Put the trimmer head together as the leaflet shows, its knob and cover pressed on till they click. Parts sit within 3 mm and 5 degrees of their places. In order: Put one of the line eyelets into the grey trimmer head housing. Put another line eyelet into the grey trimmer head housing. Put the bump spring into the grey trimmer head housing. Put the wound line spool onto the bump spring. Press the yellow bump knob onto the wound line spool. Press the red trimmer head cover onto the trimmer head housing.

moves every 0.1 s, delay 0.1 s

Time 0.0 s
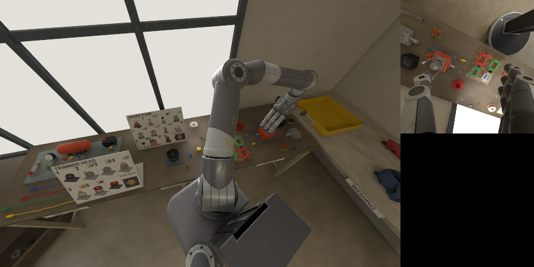C553 R616659387500600500419500442153t500408676i530590678m500590678r470590678e524569357

hold
Ri500503499r500503499
Ri500513494r500513494
Ri500520490r500520490
Ri500527483r500527483
Ri500521485r500521485
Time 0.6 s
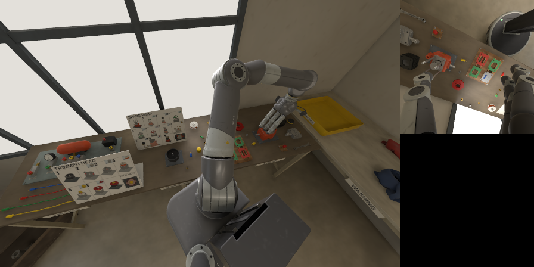C553 R616659387500600500419500442153t500408676i530606671m500590678r470606671e524569357

Ri500514489r500514489
Ri500507494r500507494
hold
hold
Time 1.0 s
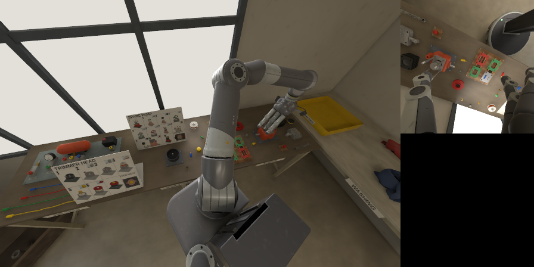C553 R616659387500600500419500442153t500407676i530624658m500590678r470624658e524569357

B496500496
B486500487
B472501473
R504499496 B458501461
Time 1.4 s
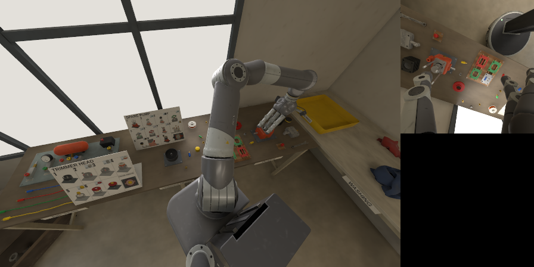C553 R616659387500600500419500441153t500407676i530624657m500590678r470624657e523569357

B449502453
B443503446
B440503443
R500500499 B441503447
